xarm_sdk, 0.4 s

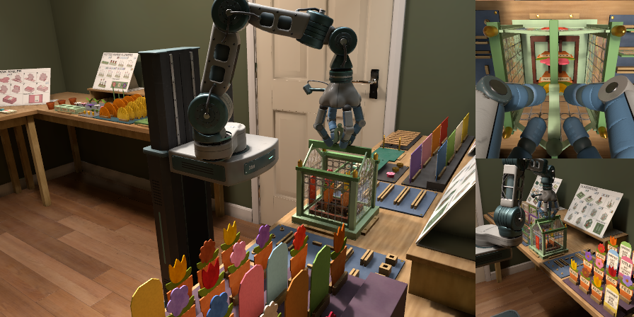R 444 25 233, 1 0 -100, 70 71 1, 34, tips 0 -26 157, 27 0 158, 0 27 158, -27 0 157. Base. Camera 868 -980 552, -58 75 -32, 80 60 -4
arm.set_servo_cartesian([443.5, 24.6, 232.7, 179.4, 0.6, 135.4])
arm.set_gripper_position(180)
arm.move_thumb(0.0, -26.2, 157.5)
arm.move_index(26.6, 0.0, 157.5)
arm.move_middle(0.0, 26.9, 157.8)
arm.move_ring(-26.9, 0.0, 157.0)
base.move(0.0, 0.0, 0.0)

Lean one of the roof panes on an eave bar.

arm.set_servo_cartesian([443.6, 24.6, 252.7, 179.4, 0.6, 135.4])
arm.set_gripper_position(178)
arm.move_thumb(0.0, -25.9, 157.6)
arm.move_index(26.4, 0.0, 157.7)
arm.move_middle(0.0, 26.6, 158.0)
arm.move_ring(-26.8, 0.0, 157.9)
